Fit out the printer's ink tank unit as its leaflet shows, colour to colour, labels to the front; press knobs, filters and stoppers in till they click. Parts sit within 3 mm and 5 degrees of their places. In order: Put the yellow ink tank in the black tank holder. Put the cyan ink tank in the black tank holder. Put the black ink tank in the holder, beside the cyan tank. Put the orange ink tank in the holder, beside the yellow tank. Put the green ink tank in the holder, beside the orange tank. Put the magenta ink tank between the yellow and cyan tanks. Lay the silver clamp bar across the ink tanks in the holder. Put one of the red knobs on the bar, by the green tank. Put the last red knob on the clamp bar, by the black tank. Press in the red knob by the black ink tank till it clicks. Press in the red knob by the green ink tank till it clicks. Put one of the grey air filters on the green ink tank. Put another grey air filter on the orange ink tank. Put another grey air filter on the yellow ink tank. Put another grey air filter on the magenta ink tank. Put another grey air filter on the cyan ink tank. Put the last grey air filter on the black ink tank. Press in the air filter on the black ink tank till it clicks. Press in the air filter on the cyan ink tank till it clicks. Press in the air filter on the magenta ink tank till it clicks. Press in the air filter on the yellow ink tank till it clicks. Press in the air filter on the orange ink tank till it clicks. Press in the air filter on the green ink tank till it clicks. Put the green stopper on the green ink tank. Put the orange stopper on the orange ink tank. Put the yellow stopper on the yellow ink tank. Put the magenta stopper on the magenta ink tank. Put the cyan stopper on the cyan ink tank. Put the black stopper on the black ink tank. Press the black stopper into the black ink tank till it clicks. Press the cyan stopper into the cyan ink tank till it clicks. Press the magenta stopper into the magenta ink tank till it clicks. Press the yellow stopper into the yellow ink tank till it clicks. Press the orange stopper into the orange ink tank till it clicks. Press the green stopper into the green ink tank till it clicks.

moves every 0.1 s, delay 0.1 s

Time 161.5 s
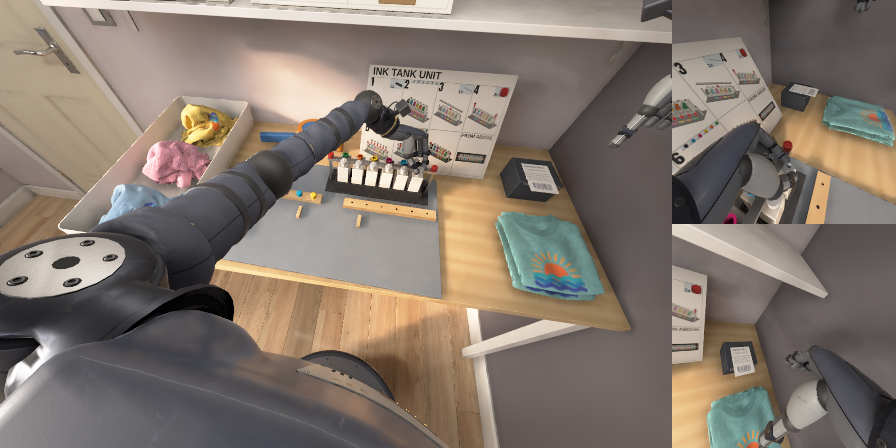C555 R629568348500600500582500557096t515488623i521606624m504606625r487607622l472604602e618539255 L556622381532579448415500447006t517469625i516441626m506455562r490457556l478458551e465585338 E527556

hold
hold
hold
L500501500
L500503501t501493499i501507498
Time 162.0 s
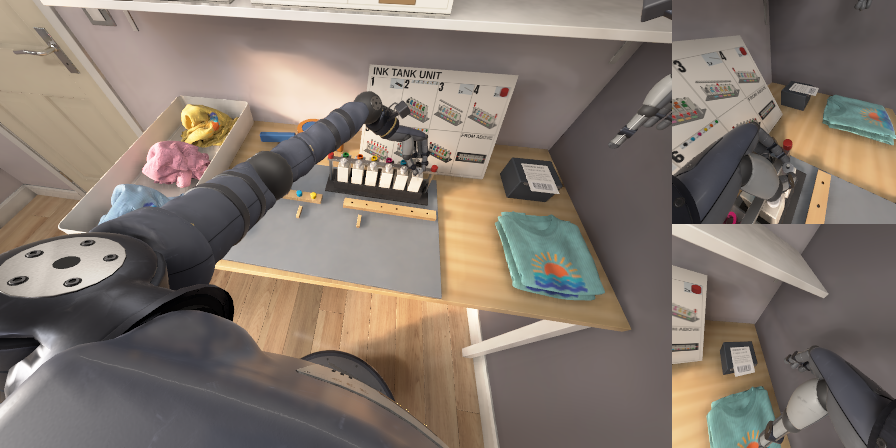C555 R629568347500600500582500557096t515488623i521606624m504606625r487607622l472604602e618539255 L556623381532580448415500447006t515469624i516441626m506455562r490457556l478458551e465585337 E527556

L500503500t500498499i500502499
Lt500501500i500499500
Lt500502500i500497500
Lt500503500i500497500
Lt500504500i499495500
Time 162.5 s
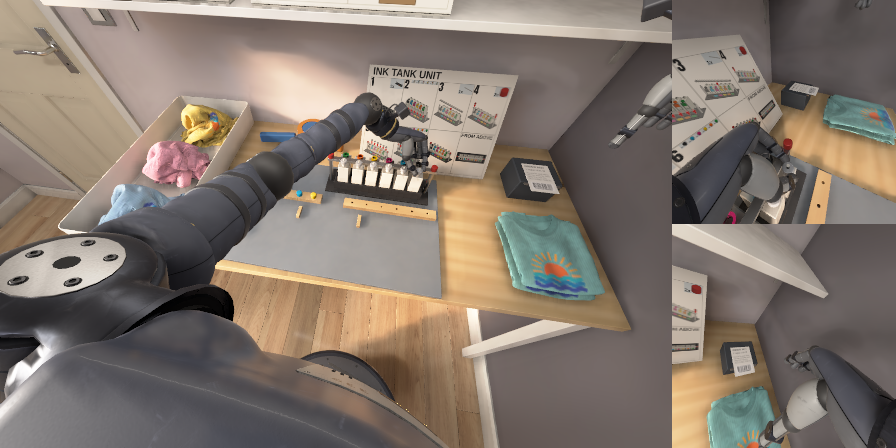C555 R629568348500600500582500557096t515488623i521606624m504606625r487607622l472604602e618539255 L556623381532579448415500447010t515472624i516439626m506455562r490457556l478458551e465585337 E527556

Lt500505500i499490500m500501505r500502504l500501504
Lt500502500i499490500m500501504r500501504l500501503
Li499490500m500501508r500502507l501502506
Lt500499500i498491500m500500503l500501503
Lm500502504r500500504l500500503
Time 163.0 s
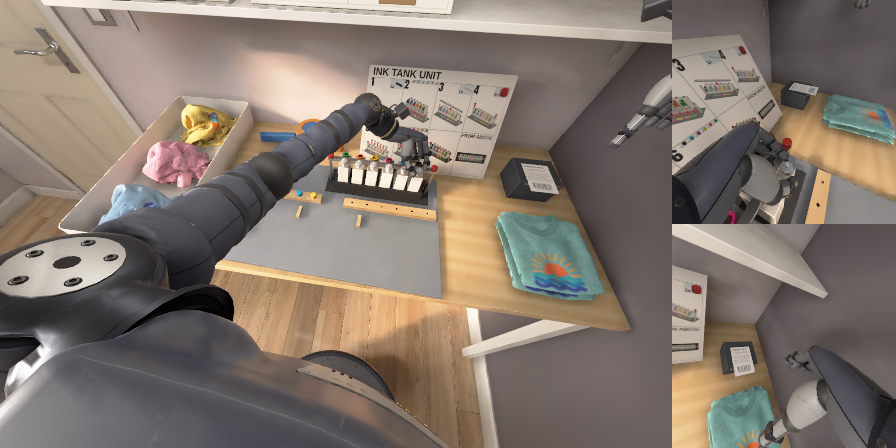C555 R629568348500600500582500557096t515488623i521606624m504606625r487607622l472604602e618539255 L556623381532579448415500448015t515475624i516434624m506456569r490459561l479460556e465585337 E527556

L500498502i498492501m500501504r500500502l500500502
L500493502m500500505r500500502
L500486501500499500500m500500502r500500502
L500480499502497502500i500503501m500499501r500500502l500500501
L500480498506491505500i501506500m500499501e479496506
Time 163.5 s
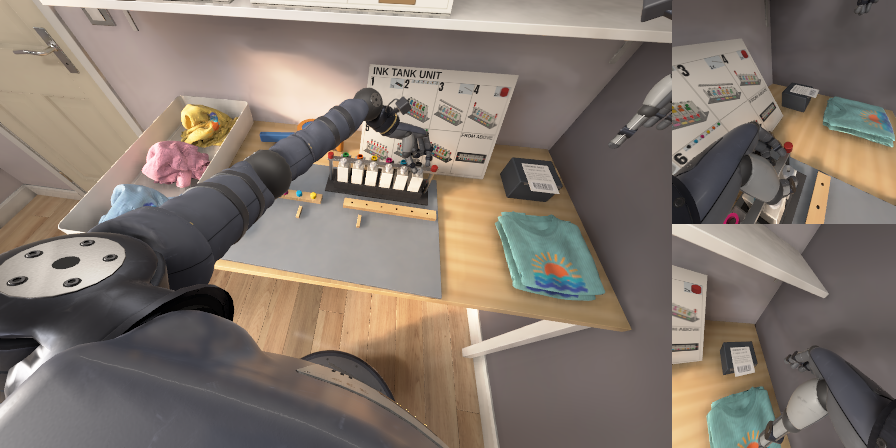C556 R629568347500600500582500557096t515488623i521606624m504606625r487607622l472604602e618539254 L556619381532580449416500446018t515475624i514426625m506457573r490459565l478460558e464585337 E527556

L500485498510484508500i501506500
L500492496512478512500
L501496495514475515500
L503498496513473517500
L503498497512472519500
